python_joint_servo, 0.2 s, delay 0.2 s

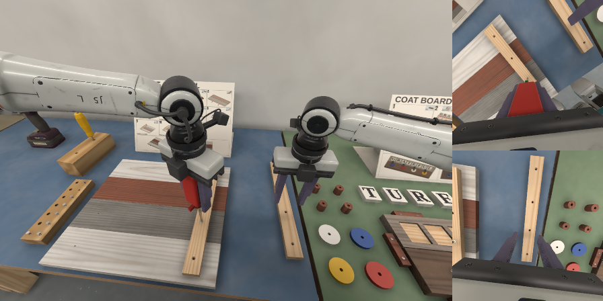R joints 85 41 -86 103 86 -92 -112, 453 -176 89, 0 0 -100, -11 -99 0, 54. L joints 111 24 -108 105 -74 77 41, 413 69 138, 0 0 -100, -58 -81 0, 42. Torso joints 316. Base. Head 0 40. Camera 153 0 515, 77 0 -64, 0 -100 0
right.servo_j([1.477, 0.721, -1.495, 1.804, 1.504, -1.602, -1.947])
right.gripper.move(0.054)
left.servo_j([1.933, 0.414, -1.879, 1.827, -1.286, 1.345, 0.708])
left.gripper.move(0.042)
torso.move(0.316)
base.move(0.000, 0.000, 0.000)
head.move(-0.001, 0.699)

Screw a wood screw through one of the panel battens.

right.servo_j([1.478, 0.716, -1.495, 1.795, 1.506, -1.604, -1.953])
left.servo_j([1.907, 0.414, -1.899, 1.831, -1.314, 1.319, 0.698])
left.gripper.move(0.032)
torso.move(0.315)
head.move(-0.002, 0.699)
